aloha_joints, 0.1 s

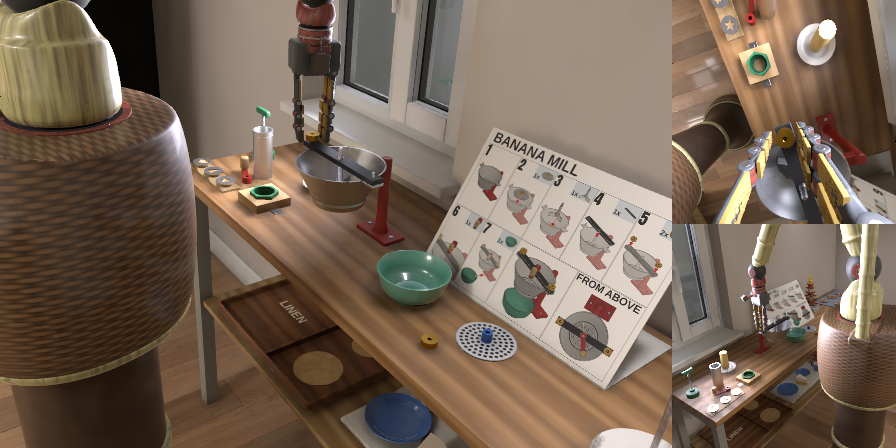R joints -1 16 37 101 0 25 115, 517 8 224, 0 0 -100, 91 -41 0, 37. Torso joints 416. Base. Camera -289 -886 665, 62 62 -48, 73 -69 5
[-0.013, 0.287, 0.652, 1.765, 0.005, 0.433, 1.999, 0.28, 0.416, 0.000, 0.000, 0.000]

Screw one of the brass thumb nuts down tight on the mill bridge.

[-0.011, 0.283, 0.655, 1.764, 0.019, 0.430, 1.486, 0.28, 0.416, 0.000, 0.000, 0.000]
